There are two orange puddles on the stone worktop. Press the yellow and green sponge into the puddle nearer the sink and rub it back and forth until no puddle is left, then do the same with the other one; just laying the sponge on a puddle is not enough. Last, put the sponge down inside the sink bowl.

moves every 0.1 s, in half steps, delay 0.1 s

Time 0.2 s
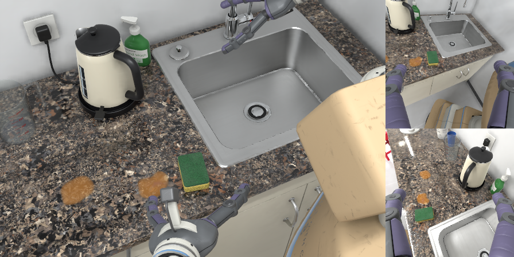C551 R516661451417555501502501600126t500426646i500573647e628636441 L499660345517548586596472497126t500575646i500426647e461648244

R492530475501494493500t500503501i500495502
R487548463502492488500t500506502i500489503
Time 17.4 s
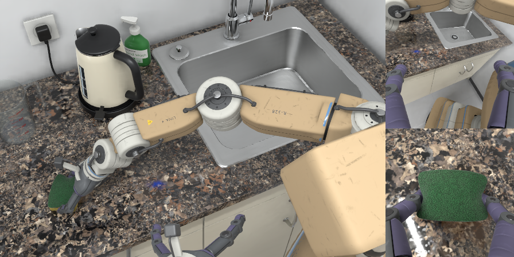C551 R418753401439579505507500600069t500458646i500544647e513678410 L499683345517548586596472497126t500575646i500426647e460674248

R513498516
R515486551
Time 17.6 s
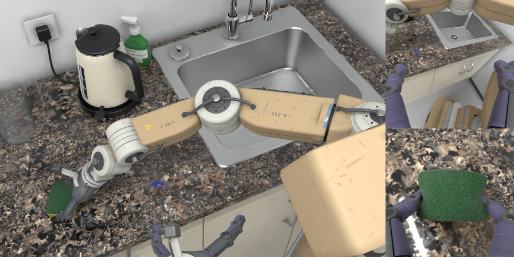C551 R418753399439579505507500600069t500458646i500544647e512678408 L499683345517548586596472497126t500575646i500426647e460674248

R515468572
R526450579500502500500
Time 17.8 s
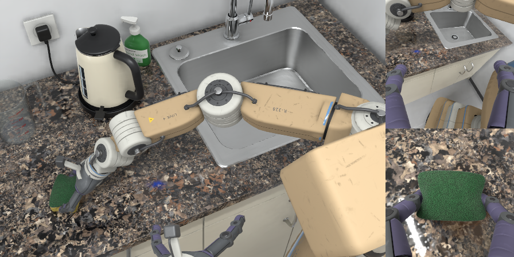C551 R419751405439579505507500600070t500457646i500544647e513677412 L499683345517548586596472497126t500575646i500426647e460674248

R545438574498504499500
R569448570498512499500
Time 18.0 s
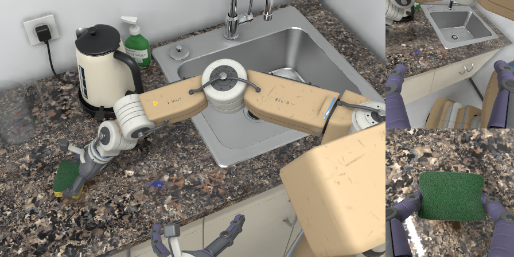C551 R422746413439579505508500600070t500457646i500544647e516674418 L499683345517548586596472497126t500575646i500426647e460674248

R588472563498518499500
R599490562498522499500
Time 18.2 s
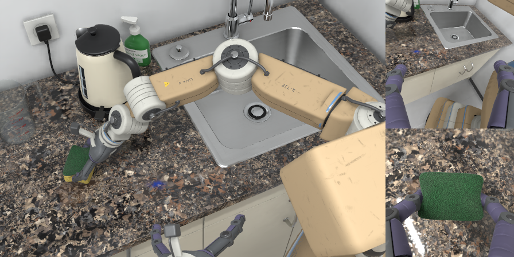C551 R429741420439579508513500599070t500457646i500544647e521669427 L499683345517548586596472497126t500575646i500426647e460674248

R602494561498522496500
R602496559498522496500
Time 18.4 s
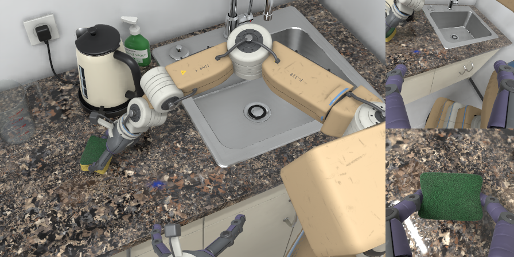C551 R440741427440579512521501598070t500457646i500544647e529667436 L499683345517548586596472497126t500575646i500426647e460674248

R601496557498524496500e567506553
R594498552498522496500e562504544
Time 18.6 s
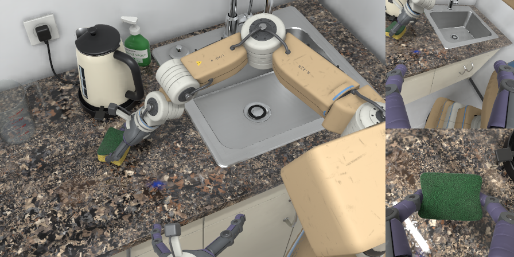C551 R450741433442580516528501596070t500457646i500544647e536666442 L499683345517548586596472497126t500575646i500426647e460674248

R583498548500520497500
R562496535500516497500
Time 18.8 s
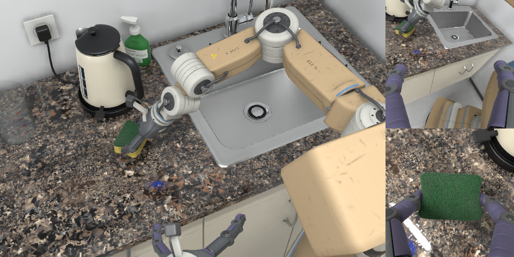C551 R459741439444581520535502594070t500457646i500544647e543667448 L499683345517548586596472497126t500575646i500426647e460674248

R543498523500510497500
R522496511
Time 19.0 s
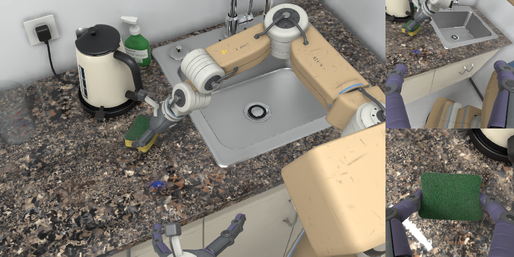C551 R465741443446581522540502591070t500457646i500544647e548667451 L499683345517548586596472497126t500575646i500426647e460674248

hold
hold
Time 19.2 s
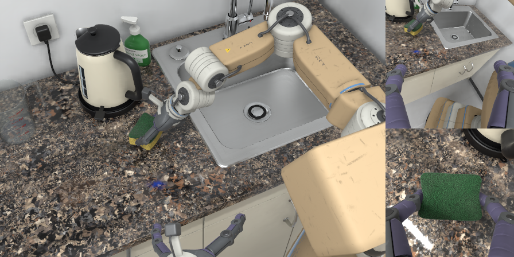C551 R467741444446581523541501591070t500457646i500544647e551666452 L499683345517548586596472497126t500575646i500426647e460674248

hold
R513498503500504500500
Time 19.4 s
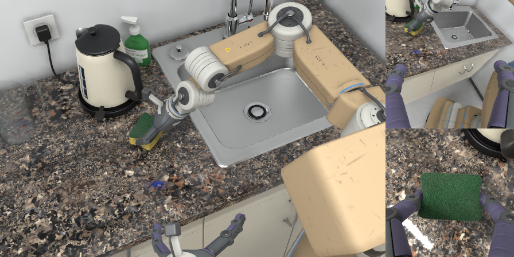C551 R467741444447581523541501591070t500457646i500544647e551666452 L499683345517548586596472497126t500575646i500426647e460674248

R525496510500506500500
R546496526498512499500
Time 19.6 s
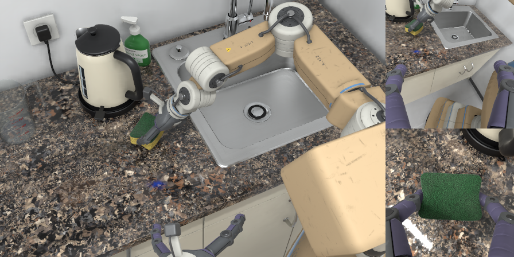C551 R469741445447581524543501591070t500457646i500544647e551666452 L499683345517548586596472497126t500575646i500426647e460674248

R566496536500516497500
R583496548500520497500
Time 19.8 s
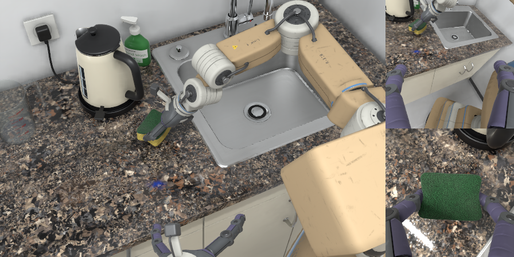C551 R474741448449582526547502588070t500457646i500544647e555666453 L499683345517548586596472497126t500575646i500426647e460674248

R595496555500524497500
R599496556498526496500
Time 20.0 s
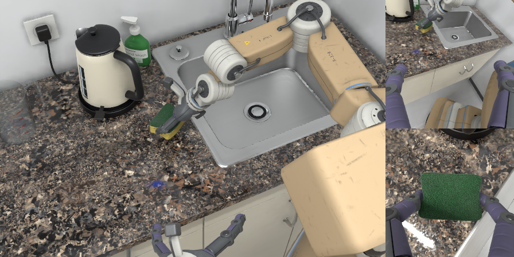C551 R483740453451582529553501585070t500457646i500544647e561667456 L499683345517548586596472497126t500575646i500426647e460674248

R601496557498526496500
R599494556500526497500
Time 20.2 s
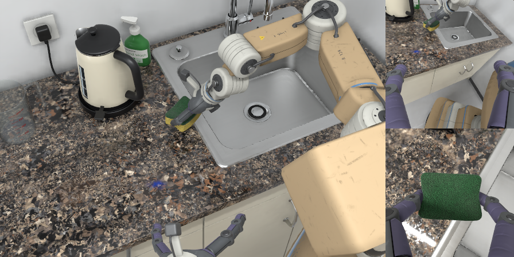C551 R496740461456583534563501578070t500457646i500544647e574668458 L499683345517548586596472497126t500575646i500426647e460674248

R598494558500526497500
R598496558498526496500
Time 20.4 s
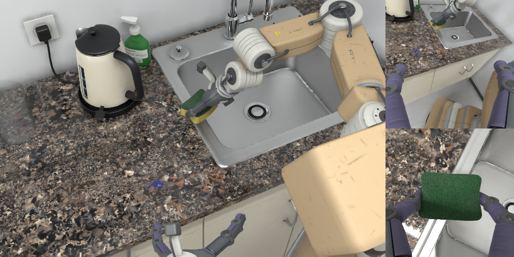C551 R504740466459583537568501573070t500457646i500544647e579669459 L499683345517548586596472497126t500575646i500426647e460674248

R598500558498524496500
R596510559500526497500
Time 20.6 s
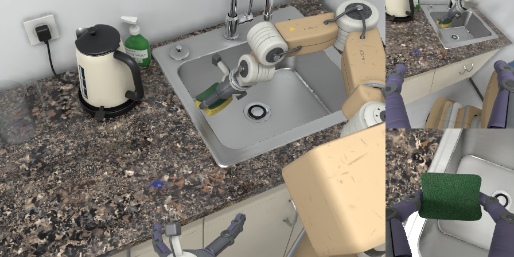C551 R514740473463584539574501567070t500457646i500544647e588670459 L499683345517548586596472497126t500575646i500426647e460674248

R589524558500524497500
R576548555500518497500
